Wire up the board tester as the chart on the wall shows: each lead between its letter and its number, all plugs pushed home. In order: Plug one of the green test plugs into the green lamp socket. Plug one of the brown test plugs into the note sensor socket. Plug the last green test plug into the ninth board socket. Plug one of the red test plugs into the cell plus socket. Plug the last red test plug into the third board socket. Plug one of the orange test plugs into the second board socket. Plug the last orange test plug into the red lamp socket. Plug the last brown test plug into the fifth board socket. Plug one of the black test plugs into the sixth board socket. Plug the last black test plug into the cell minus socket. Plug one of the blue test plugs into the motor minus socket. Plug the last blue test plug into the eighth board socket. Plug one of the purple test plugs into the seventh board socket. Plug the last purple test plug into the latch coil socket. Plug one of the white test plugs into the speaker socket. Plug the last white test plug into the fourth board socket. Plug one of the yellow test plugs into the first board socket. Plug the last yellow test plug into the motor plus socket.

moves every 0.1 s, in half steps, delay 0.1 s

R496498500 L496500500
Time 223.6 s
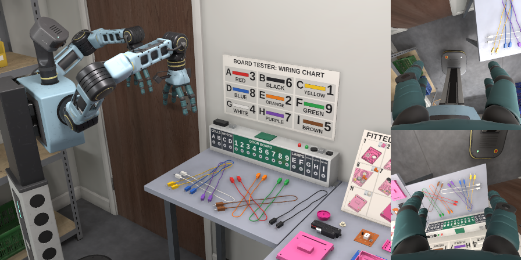C524 R478634613500600500443500582112t519434631i519566631m481566631r481434631e420594565 L431644700500600500558500419111t519566631i519434631m481434631r481566631e369603742

hold
hold
L497498501
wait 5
Rt500501500i500499500m500499500r500501500
R497494501t500512500i500488500m500488500r500512500
R497490501
R497490501t500511499i500489499m500489499r500511499
Rt500511499i500490499m500490499r500510499
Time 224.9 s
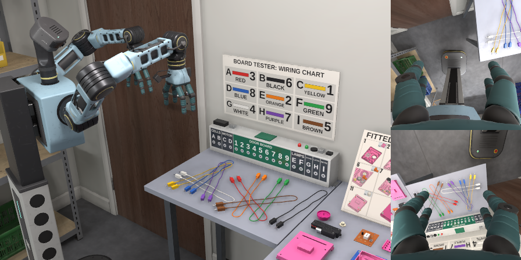C524 R478633613500600500442500582094t519445631i519556632m481556632r481444632e420594565 L431644700500600500558500419111t519566631i519434631m481434631r481566631e369603742

Rt500512500i500489500m500489500r500511500
Rt500513500i500488500m500488500r500512500
Rt500513500i500488500m500488500r500512500
Rt500512500i500488500m500488500r500512500
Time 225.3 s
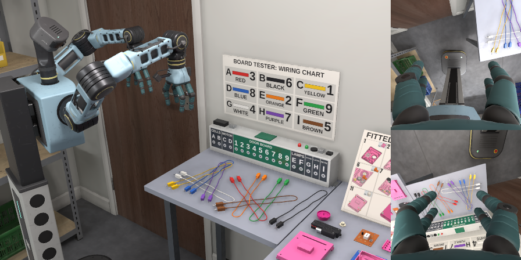C524 R478633613500600500442500582067t519460631i519543631m481543631r481457631e420594565 L431644700500600500558500419111t519566631i519434631m481434631r481566631e369603742

Rt500512500i500488500m500488500r500512500
R494498500t500512500i500488500m500488500r500512500
R494496500t500512500i500488500m500488500r500512500
Rt500505500i500488500m500488500r500512500
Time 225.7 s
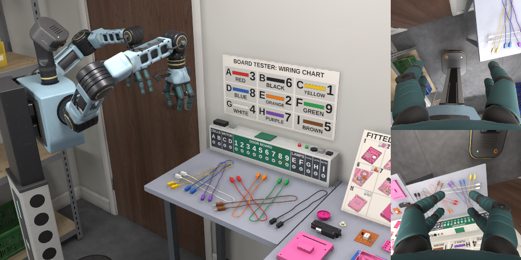C524 R478633613500600500443500582038t519475631i519529631m481529631r481471631e420594565 L431644700500600500558500419111t519566631i519434631m481434631r481566631e369603742

Rt500505500i500495500m500495500r500505500
R496498500i500494500m500494500r500506500
Rt500504499i500495498m500495498r500505498
Rt500512496i500481493m500481493r500519493
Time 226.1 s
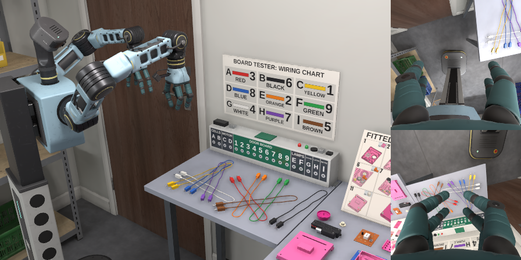C524 R477633613500600500443500582023t519481631i519520631m481520631r481480631e420594565 L431644700500600500558500419111t519566631i519434631m481434631r481566631e369603742

Rt500505499i500492498m500492498r500508498 B500498502
Rt500510496i500485494m500485494r500515494 B498494508
Rt500494502i500508503m500508503r500492503 B496487518
Ri500509504m500509504r500491504 B494480528
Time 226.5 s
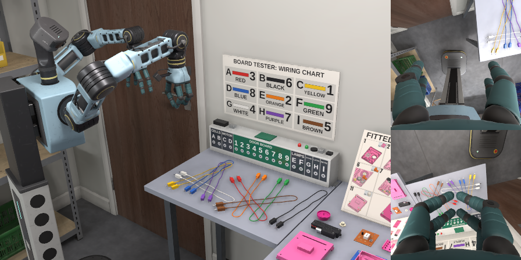C524 R478633614500600500441500581000t519491628i519507627m481507627r481493627e421594565 L431644700500600500559500420111t519566631i519434631m481434631r481566631e368603742

Rt500492503 B492473537
B491466546
B490460554
B489454562
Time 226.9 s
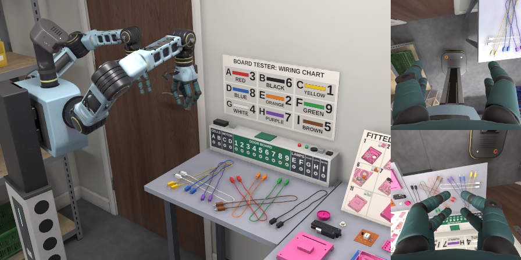C524 R485633617500600500433500574018t519483631i519517631m481517631r481483631e432594562 L428644698500600500568500427111t519566631i519434631m481434631r481566631e363603734

B487449568
B486445574
B486442579
B486439583
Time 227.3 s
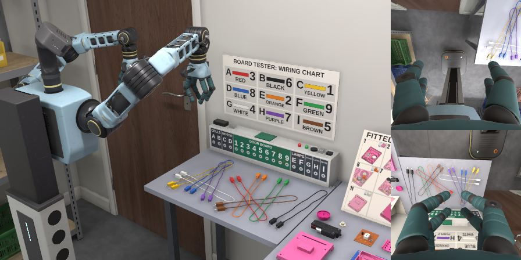C524 R497633626500600500419500559018t519483631i519517631m481517631r481483631e455594562 L426644694500600500581500442111t519566631i519434631m481434631r481566631e354603717

B486436585
B485435587
B485436587
B485437586
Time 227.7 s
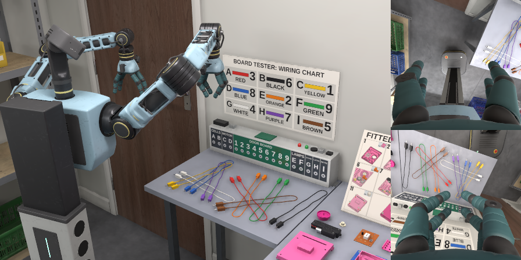C524 R509633640500600500407500538018t519483631i519517631m481517631r481483631e483594567 L423644688500600500593500463111t519566631i519434631m481434631r481566631e348603694

B486438583
B486440580
L498500499 B487444576
B487448571
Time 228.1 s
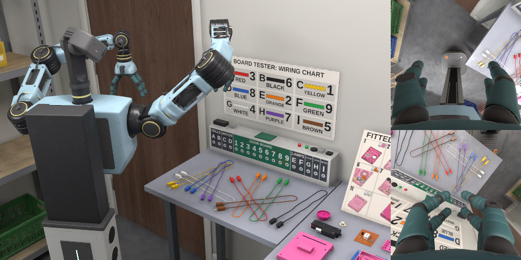C524 R517633655500600500401500515018t519483631i519517631m481517631r481483631e508594579 L422644683500600500599500486111t519566631i519434631m481434631r481566631e348603670

B488452565
B489457557
B491464549
B492470540
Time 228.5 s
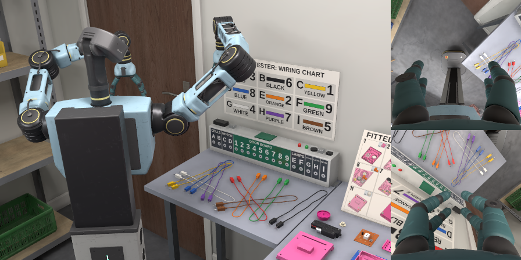C524 R520633668500600500400500498018t519483631i519517631m481517631r481483631e526594592 L422644678500600500600500503111t519566631i519434631m481434631r481566631e351603652

B494477532
R494498498 B495484522
B497492512
hold
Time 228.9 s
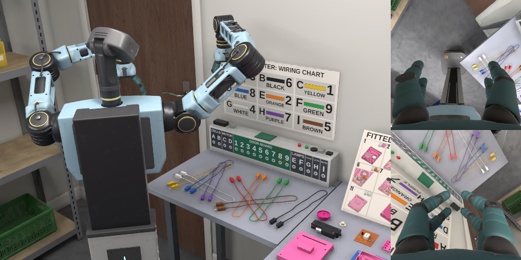C524 R521633674500600500401500489018t519483631i519517631m481517631r481483631e534594601 L423644676500600500599500512111t519566631i519434631m481434631r481566631e354603643

hold
hold
hold
hold
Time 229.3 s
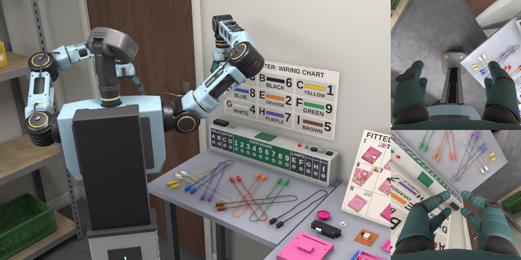C524 R520633675500600500401500489018t519483631i519517631m481517631r481483631e535594601 L422644676500600500599500512111t519566631i519434631m481434631r481566631e355603642

hold
hold
hold
hold
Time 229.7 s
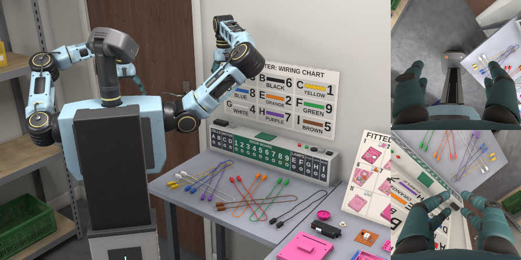C524 R521633674500600500401500489018t519483631i519517631m481517631r481483631e535594601 L422644676500600500599500512111t519566631i519434631m481434631r481566631e355603642

R499492497e499494502 L499492497e502494501
R499482497e499482502 L499482497e502484501
R499466497e499468502 L499468497e502468501
R497452497e499456502 L497454497e502456501
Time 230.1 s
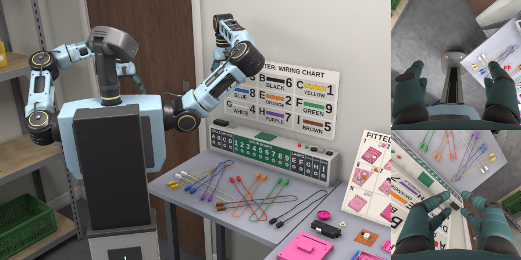C524 R521631675500600500401500489018t519483631i519517631m481517631r481483631e535593601 L422642676500600500599500512111t519566631i519434631m481434631r481566631e355602642

R497440497e499448504 L497440497e504448500
R497436497e497444503 L497436497e504446500
R499440497e499446504 L499440497e504446500
R499444497e499446502 L499446497e502448501
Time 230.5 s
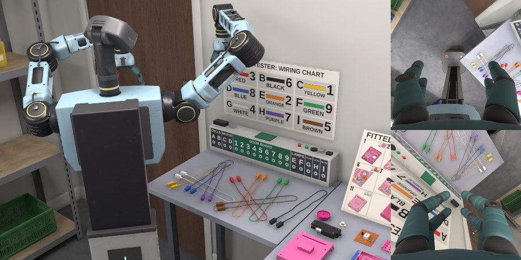C524 R521621674500600500401500489018t519483631i519517631m481517631r481483631e535585601 L422632676500600500599500512111t519566631i519434631m481434631r481566631e355594642

R499446497e501446503 L499446497e502448501
R497446497e499446502 L497446497e502448501
R497444497e499448502 L497446497e502448501
R497444497e499448502 L497446497e502448501
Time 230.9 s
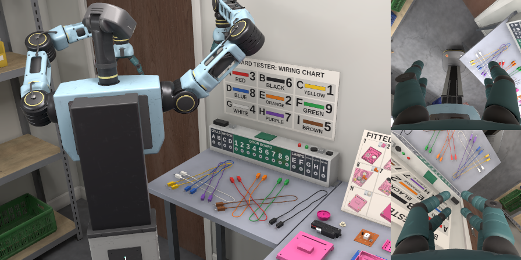C524 R521612675500600500401500489018t519483631i519517631m481517631r481483631e535575601 L422623676500600500599500512111t519566631i519434631m481434631r481566631e355584642

R497444497e499448502 L497446497e502448501
R497448497e499448502 L497446497e502448501
R499450497e499448502 L497448497e502450501
R499448497e499448502 L499448497e502450501
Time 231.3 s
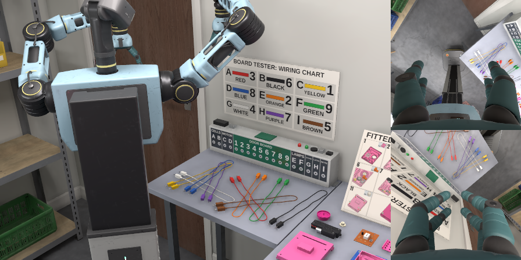C524 R521603675500600500401500489018t519483631i519517631m481517631r481483631e534567601 L422614676500600500599500512111t519566631i519434631m481434631r481566631e355575642

R499448497e501448503 L499450497e501450503
R497446497e501446503 L499448497e502448501
R497448497e501448503 L497450497e501448503
R497456497e502450501 L497456497e499452502
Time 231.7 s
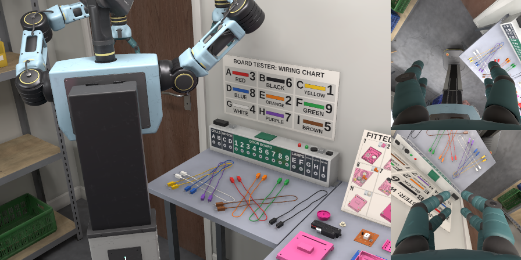C524 R521594675500600500401500489018t519483631i519517631m481517631r481483631e535558601 L422605676500600500599500512111t519566631i519434631m481434631r481566631e355567642

R497468497e502462501 L497468497e499462504
hold
hold
hold
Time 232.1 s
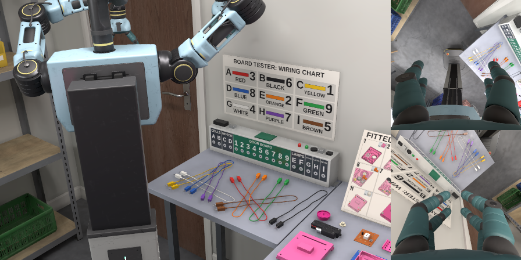C524 R521589675500600500401500489018t519483631i519517631m481517631r481483631e535550601 L422600676500600500599500512111t519566631i519434631m481434631r481566631e355559642

hold
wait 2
R497498497
R497506501500498500500
R498522510499494502500e514518518
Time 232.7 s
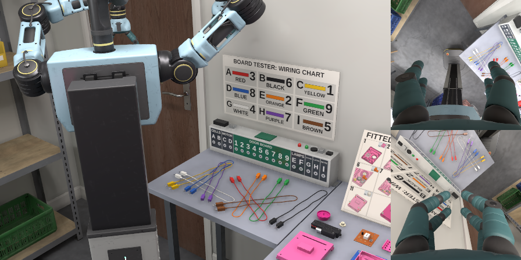C524 R521589675500600500401500489018t519483631i519517631m481517631r481483631e535550601 L422600676500600500599500512111t519566631i519434631m481434631r481566631e355559642

R497540518499490504500e525536529
R498560527500486506500e536556539
R498578533501484509500e541574543
R497596535503482510500e547596546
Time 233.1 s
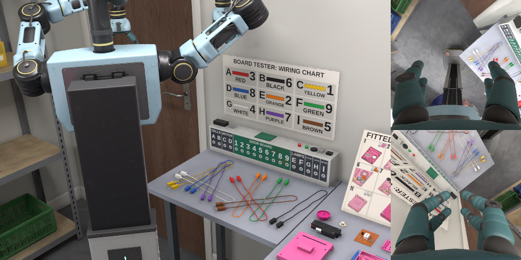C524 R521597678497600499402497483018t519483631i519517631m481517631r481483631e538555605 L422600676500600500599500512111t519566631i519434631m481434631r481566631e355559642

R499610536506484513500e546614541
R502624533509488516500e546640532
R509634527510496519500e538656519
R520644516512504519500
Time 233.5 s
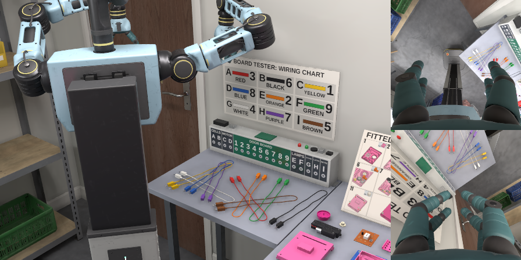C524 R521617685489599501404490474018t519483631i519517631m481517631r481483631e546574612 L422600676500600500599500512111t519566631i519434631m481434631r481566631e355559642

R533652502512514519500e514672475
R549658484513524518500e499672446
R564662460510534512500e482664423
R581662432506544507500e467650400
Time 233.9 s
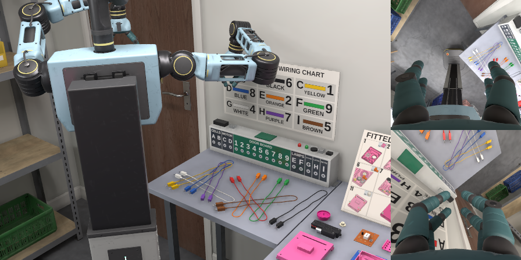C524 R527643686477597508404479481018t519483631i519517631m481517631r481483631e550603609 L422600676500600500599500512111t519566631i519434631m481434631r481566631e355559642

R593658402500550500500e452630383
R601652376494554493500e441606375
R602640350488556487500e432582374
R598624332483556483500e427560376
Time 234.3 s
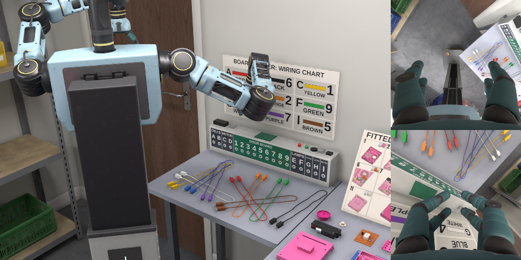C524 R543670670479597515403478509018t519483631i519517631m481517631r481483631e543628590 L422600676500600500599500512111t519566631i519434631m481434631r481566631e355559642

R589604322479552481500e426540384
R576582321477548481500e429522398
R562560335477540483500e438510416
R547542359480532484500e448504433
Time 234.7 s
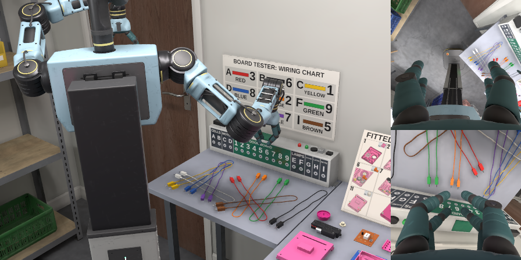C524 R559688641492599509409489540018t519483631i519517631m481517631r481483631e530636569 L422600676500600500599500512111t519566631i519434631m481434631r481566631e355559642

R532526392483522487500e462500454
R517514432488514491500
hold
R500502489
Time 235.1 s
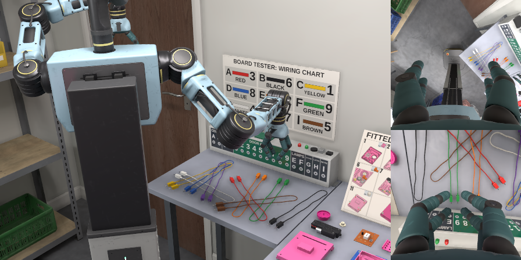C524 R565693623499600501415499552018t519483631i519517631m481517631r481483631e522637559 L422600676500600500599500512111t519566631i519434631m481434631r481566631e355559642

hold
hold
hold
R502500501t500501500i500499500m500499500r500501500
R508504507
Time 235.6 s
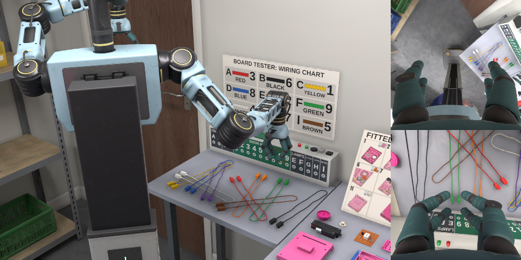C524 R565693623500600500415500552018t519483631i519517631m481517631r481483631e522637559 L422600676500600500599500512111t519566631i519434631m481434631r481566631e355559642

R522520521
R535536537500502500500
R545558545
R547570546501502498500
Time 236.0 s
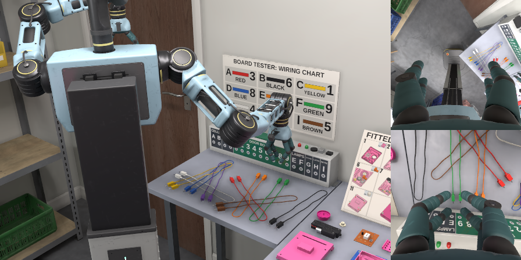C524 R569697627499600500415500553017t519483631i519516631m481516631r481484631e524637563 L422600676500600500599500512111t519566631i519434631m481434631r481566631e355559642

R536570535
R522560521
R507542509
R502524501
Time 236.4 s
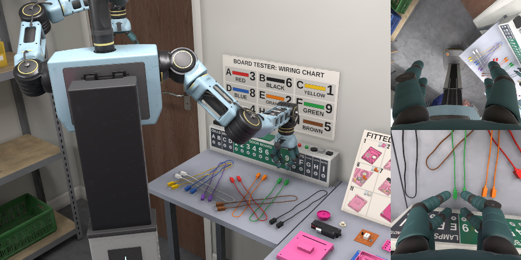C524 R575709633499600500415500553017t519483631i519516631m481516631r481484631e529640573 L423600676500600500599500512111t519566631i519434631m481434631r481566631e355559642

R498510499
hold
R498500499
hold
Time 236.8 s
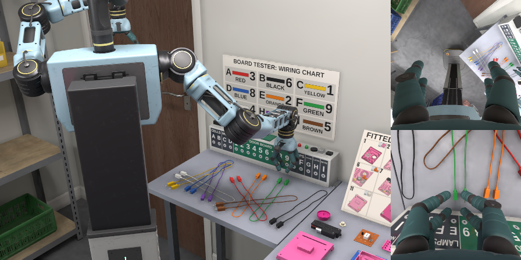C524 R575711633500600500415500553017t519483631i519516631m481516631r481484631e528640574 L422600676500600500599500512111t519566631i519434631m481434631r481566631e355559642

hold
hold
R499506497
R498518495
R498538493
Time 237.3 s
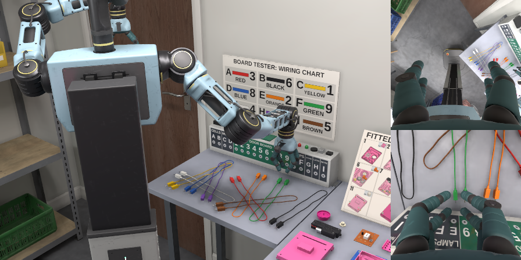C524 R575712633500600500415500553017t519483631i519516631m481516631r481484631e528641574 L422600676500600500599500512111t519566631i519434631m481434631r481566631e355559642

R498554493
R498566493
R498568493500498500500
R498558495
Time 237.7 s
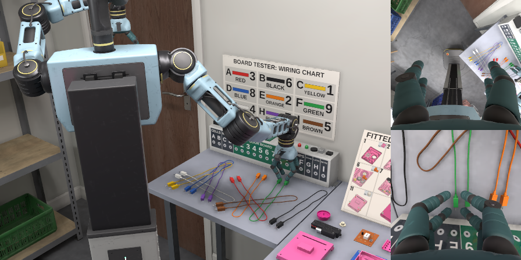C524 R575722632500600500415500553017t519483631i519516631m481516631r481484631e528642576 L422600676500600500599500512111t519566631i519434631m481434631r481566631e355559642

R497544497
R498526499
R499514497
R499504497
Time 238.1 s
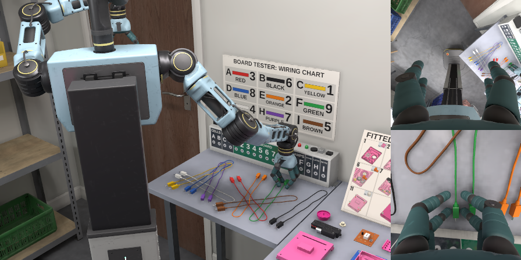C524 R575729632500600500415500553017t519483631i519516631m481516631r481484631e527645580 L422600676500600500599500512111t519566631i519434631m481434631r481566631e355559642

Rm500501500r500499500
Ri500501500
hold
hold
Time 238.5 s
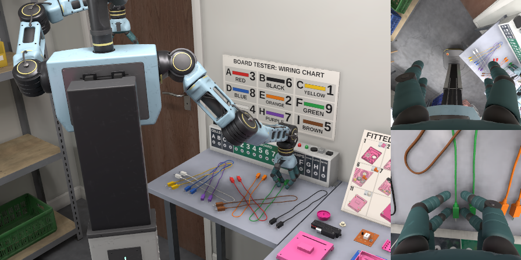C524 R575729632500600500415500553016t519484631i519516631m481516631r481484631e527645580 L422600676500600500599500512111t519566631i519434631m481434631r481566631e355559642

hold
R499498497t500504500i500496500m500496500r500504500
R499496497
Rt500505500i500495500m500495500r500505500
Rt500505500i500495500m500495500r500505500
Rt500505500i500495500m500501500r500499500
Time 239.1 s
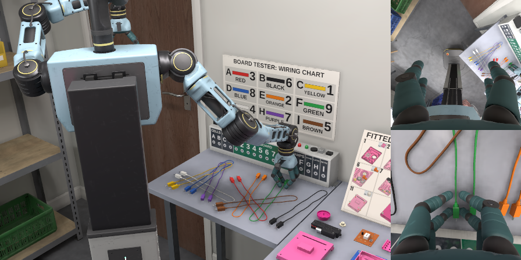C524 R575729632500600500415500553008t519488631i519512631m481513631r481487631e527645580 L423600676500600500599500512111t519566631i519434631m481434631r481566631e355559642

Rt500505500i500495500m500501500r500499500
Rt500505500i500495500
Rt500505500i500495500
Rt500505500i500495500
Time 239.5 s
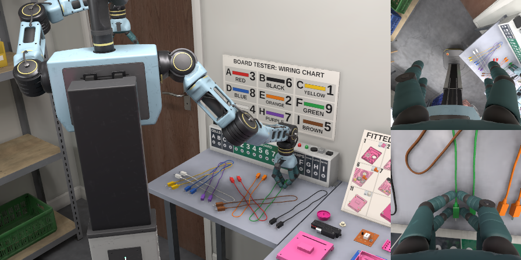C524 R575729632500600500415500553000t519493631i519508632m481514631r481486631e527644580 L422600676500600500599500512111t519566631i519434631m481434631r481566631e355559642

Rt500506499i500493499
Ri500492499
Rt500509496i500487494m500489496r500511496
Rt500520488i500471482m500473486r500527486
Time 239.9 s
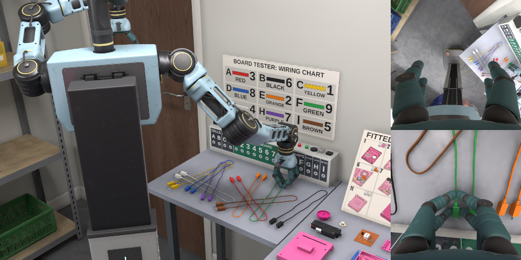C524 R575729632500600500415500553000t519494633i519508633m481514631r481487631e527644580 L422600676500600500599500512111t519566631i519434631m481434631r481566631e355559642

Rt500530479i500459467m500461473r500539473
Rt500531477i500458463m500460469r500540469
Rt500530479m500460470r500539470
Rt500529479
R498498499
R498492499
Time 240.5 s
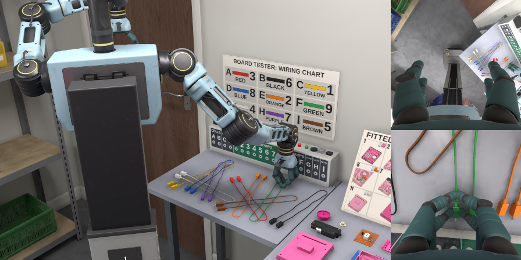C524 R575729632500600500415500553000t519497631i519506632m481511631r481490631e527644580 L422600676500600500599500512111t519566631i519434631m481434631r481566631e355559642

R498482499
R499456497
R500432496500502500500
R506414496500506500500
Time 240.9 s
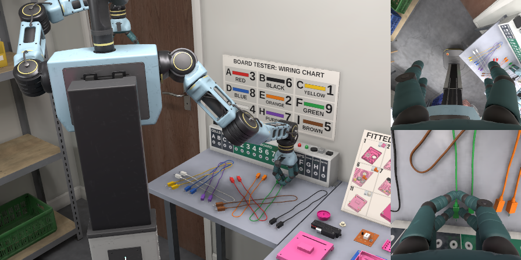C524 R575725632500600500415500553000t519497631i519506632m481511631r481490631e527644579 L422600676500600500599500512111t519566631i519434631m481434631r481566631e355559642

R514410497500510500500
R528428500502514501500
R536454501502518501500
R537488499500518500500
